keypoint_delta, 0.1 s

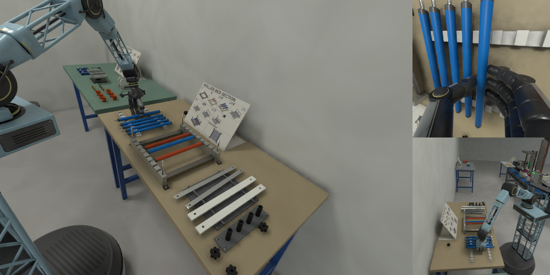R -383 625 1209, 22 93 -28, -59 35 73, 15, tips 0 -20 175, 30 19 178, 0 19 178, -30 18 178. Base. Camera 1519, 6 53 84, 99 -10 0

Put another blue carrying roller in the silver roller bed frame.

R509458489492506510509495489t500512495i500493498m500491497r500492497
